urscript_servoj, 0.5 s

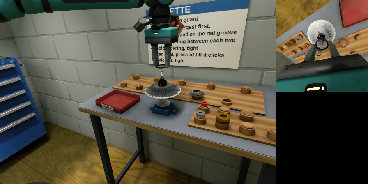R joints 0 9 83 0 88 -23, 751 2 200, 0 1 -100, -39 92 1, 42. Base. Camera 473 -503 351, 30 86 -41, 93 -37 -10
servoj([-0.0016, 0.1570, 1.4481, 0.0057, 1.5336, -0.4034])
rq_move(159)
set_base([0.000, 0.000, 0.0000])

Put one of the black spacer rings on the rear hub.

servoj([0.0013, 0.1555, 1.5412, 0.0027, 1.4428, -0.4043])
rq_move(170)
set_base([0.000, 0.000, -0.0003])
